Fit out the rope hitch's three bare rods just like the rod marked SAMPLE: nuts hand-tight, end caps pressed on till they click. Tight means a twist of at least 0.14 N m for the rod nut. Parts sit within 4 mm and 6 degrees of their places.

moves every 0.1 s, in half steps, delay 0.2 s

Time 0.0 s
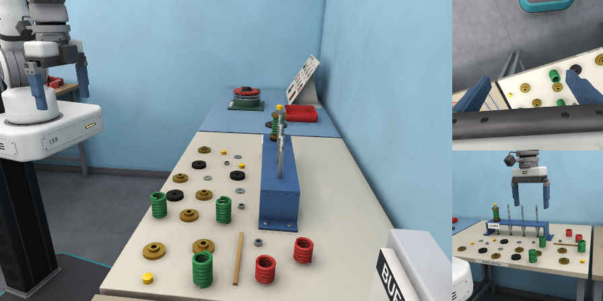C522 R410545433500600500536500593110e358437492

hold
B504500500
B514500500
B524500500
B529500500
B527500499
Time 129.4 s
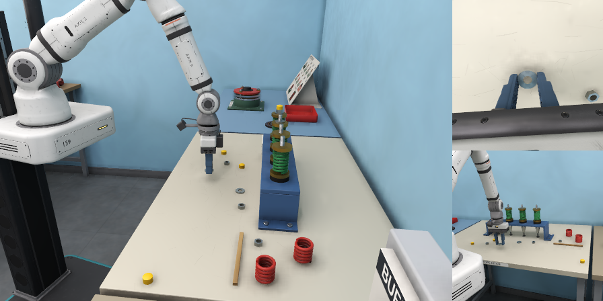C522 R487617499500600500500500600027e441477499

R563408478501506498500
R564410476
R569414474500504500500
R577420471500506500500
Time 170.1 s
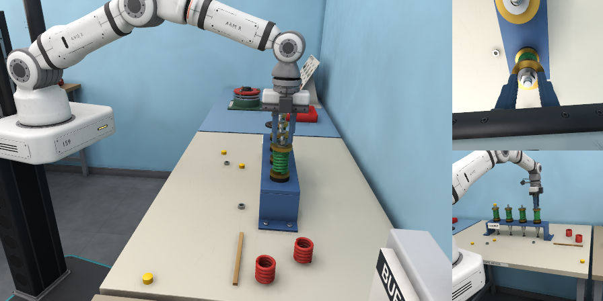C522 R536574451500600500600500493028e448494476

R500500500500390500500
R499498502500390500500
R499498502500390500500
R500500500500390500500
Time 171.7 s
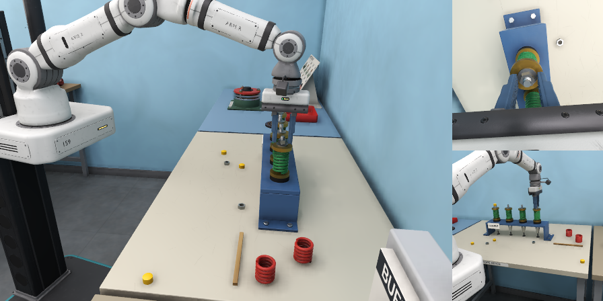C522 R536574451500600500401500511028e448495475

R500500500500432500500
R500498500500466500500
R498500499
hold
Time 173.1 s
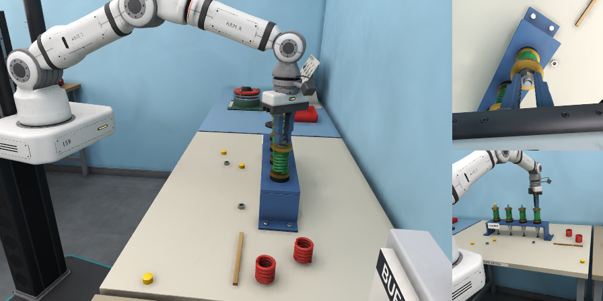C522 R536574451500600500410500457018e448495475

R500500500500606500500
R500500500500610500500
R497500501500610500500
R497500501500610500500
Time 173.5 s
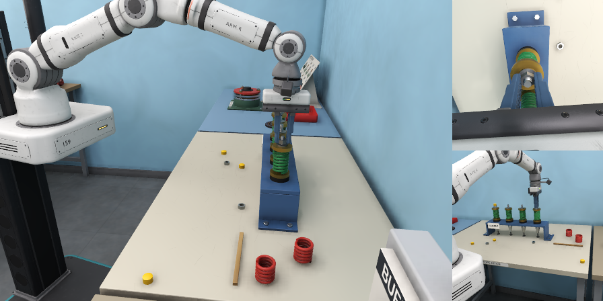C522 R536574451500600500402500519018e448495475

R497500501500610500500
R498500499500610500500
R497500501500610500500
R497500501499610502500
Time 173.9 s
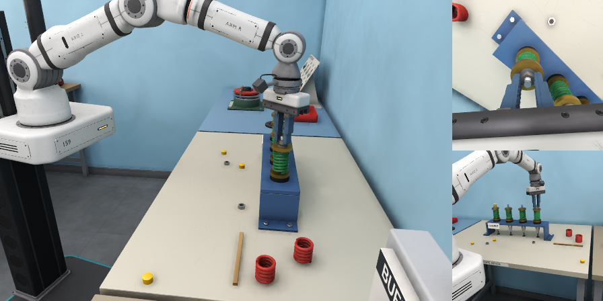C522 R536574451500600500443500582018e448495475

R497500501499610502500
R497500501500610500500
R499500502500610500500
R499500502500610500500
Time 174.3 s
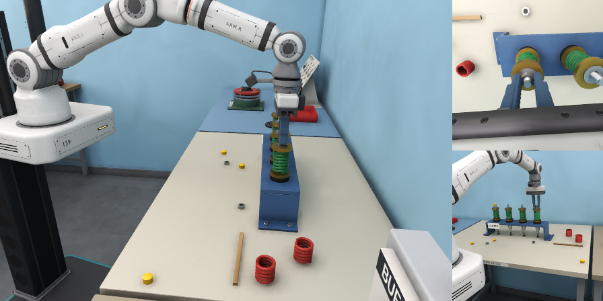C522 R536574451500600500517500599018e448495475

R499500502500610500500
R499500502500610500500
R499500502500610500500
R499500502500610500500
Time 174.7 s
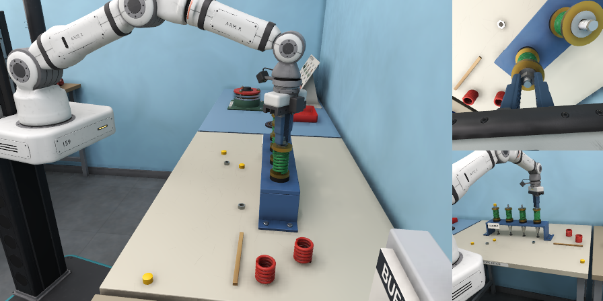C522 R536574451500600500581500558018e448495475

R499500502500610500500
R499500502500610500500
R499500502500610500500
R499500502500610500500
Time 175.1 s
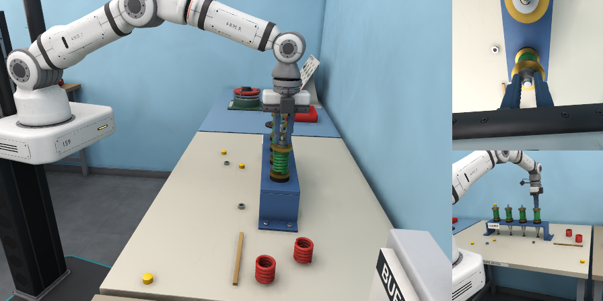C522 R536574451500600500599500485018e448495475

R499500502500610500500
R499500502500610500500
R499500502500604500500
R499500502500592500500
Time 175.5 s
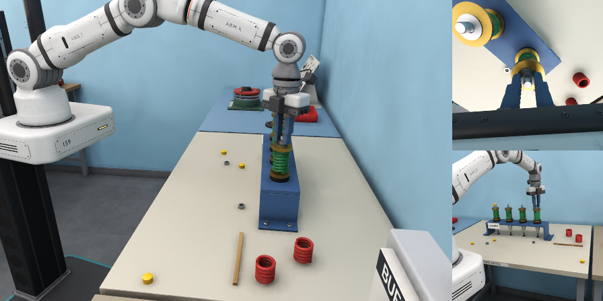C522 R536575451500600500560500420018e448495475

R499500502500568500500
R499500502500534500500
R499498502500510500500
hold
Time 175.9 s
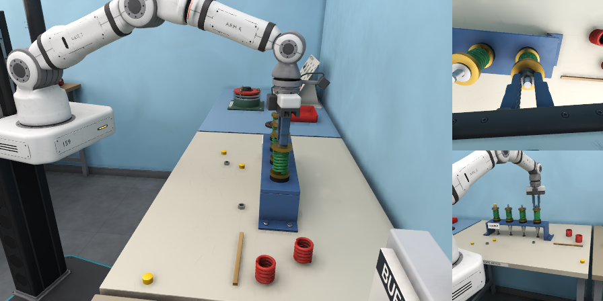C522 R536575451500600500500500400018e448495475

hold
R499498502500500500515
R499498502500500500510
hold
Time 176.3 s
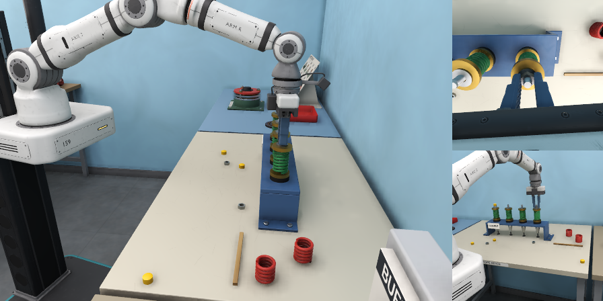C522 R536575451500600500495500400018e448495475

R498500499500498500500
R499500497500480500500
R501500498500450500500
R500498500500420500500
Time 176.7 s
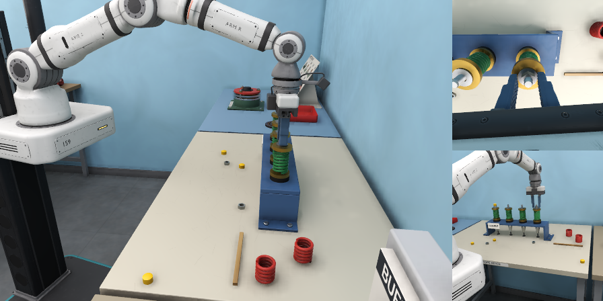C522 R536575451500600500496500400028e448495475

R500500500500400500500
R500498500500390500500
R500500500500388500500
R499500502500388500500
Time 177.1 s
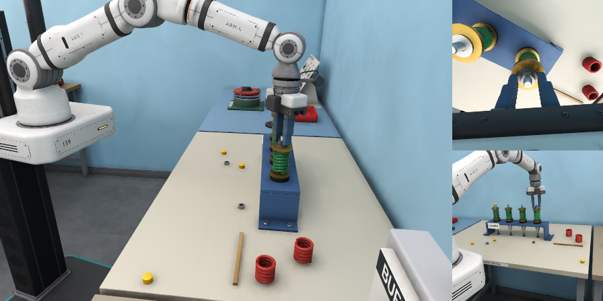C522 R536575451500600500552500415028e448495475

R497500501500386500500
R498498499500386500500
R500498500502386501500
R500498500502388501500
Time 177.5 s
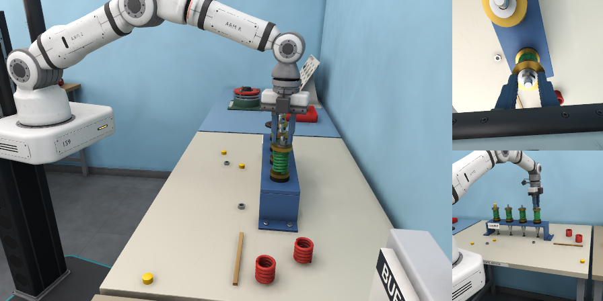C522 R536575451500600500598500478028e448494476

R500500500500388500500
R498500499500388500500
R500500500500386500500
R500500500500386500500
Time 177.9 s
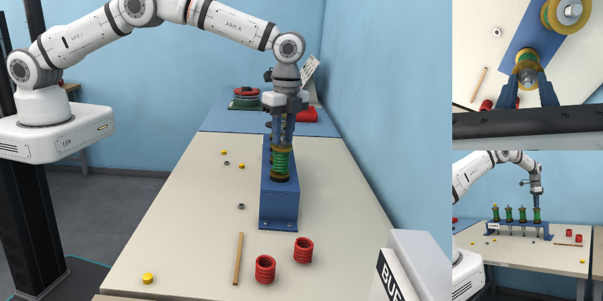C522 R536575451500600500584500554028e448495475

R500500500500386500500
R499498502500388500500
R500500500500388500500
R500500500500388500500
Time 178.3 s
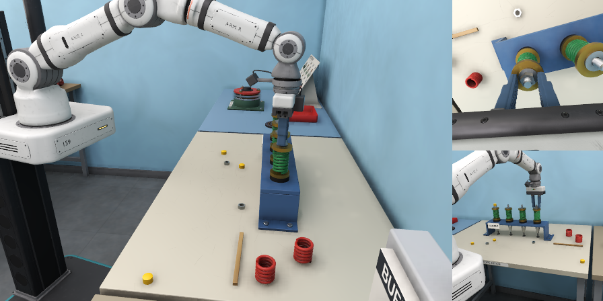C522 R536575451500600500520500598028e448495475

R498500499500386500500
R498498499500392500500
R500498500500404500500
R500500500500430500500
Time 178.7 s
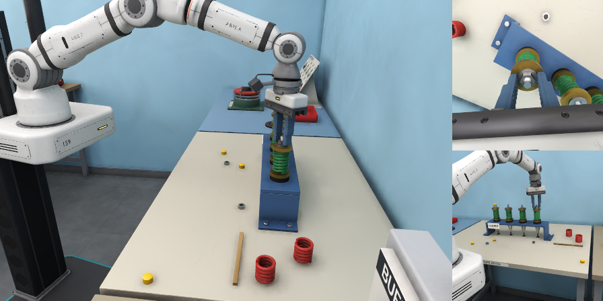C522 R536575451500600500444500583028e448495475

R499500502500464500500
hold
hold
R500500500500502500472
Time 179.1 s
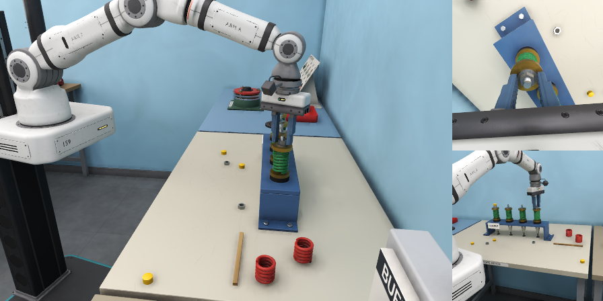C522 R536575451500600500415500553028e448495475

hold
hold
hold
hold
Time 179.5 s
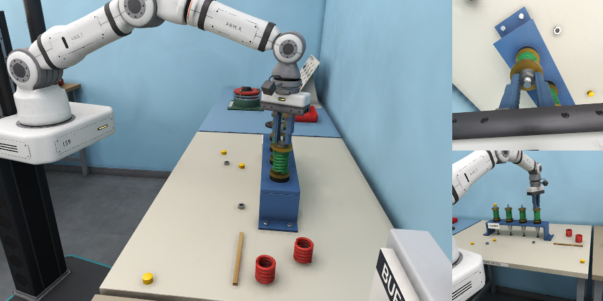C522 R536575451500600500416500554019e448495475

hold
R498500499500518500500
R498500499500550500500
R498500499500582500500
R498500499500604500500
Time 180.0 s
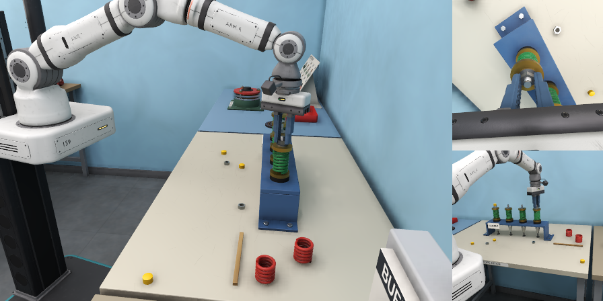C522 R536575451500600500418500557018e448495475

R498500499500612500500
R497500501500616500500
R497500501499616502500
R497500501499616502500
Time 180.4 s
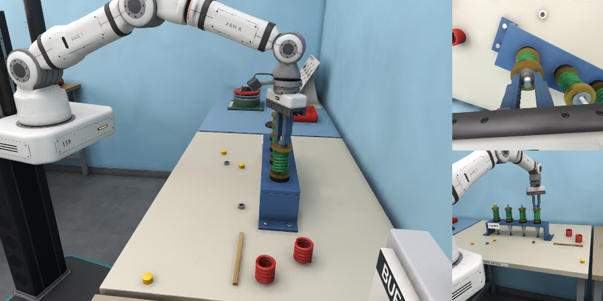C522 R536575451500600500471500596018e448495475

R497500501500616500500
R497500501500616500500
R497500501500616500500
R497500501500616500500
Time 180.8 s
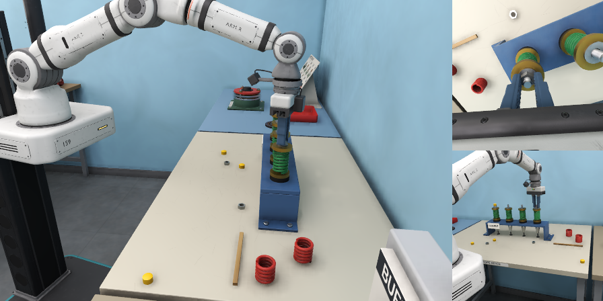C522 R536575451500600500550500587018e448495475

R499500502500616500500
R499500502500616500500
R499500502500616500500
R499500502500616500500
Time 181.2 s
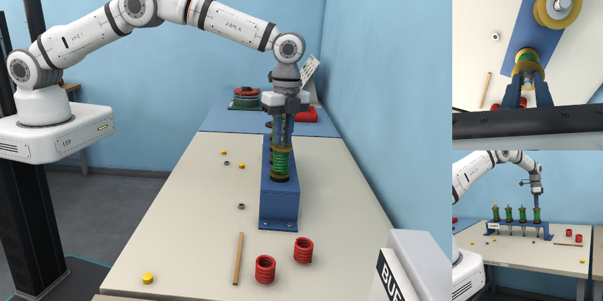C522 R536575451500600500597500523018e448495475

R499500502500616500500
R499500502500616500500
R499500502500604500500
R499500502500580500500
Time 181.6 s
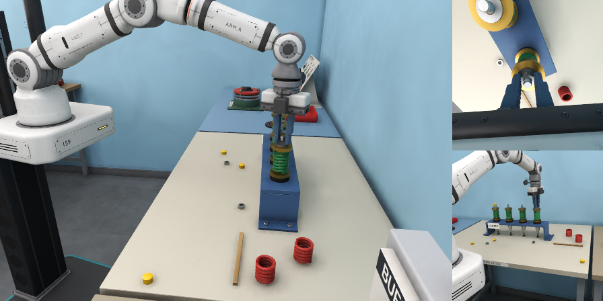C522 R536575451500600500583500444018e448495475

R499500502500562500500
R499500502500556500500
R499500502500544500500
R499500502500524500500
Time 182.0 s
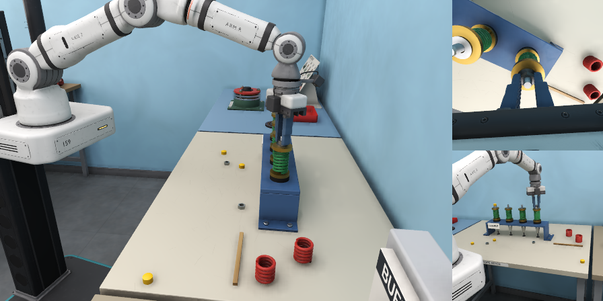C522 R536575451500600500537500407018e448495475

hold
hold
R497500501500502500516
hold
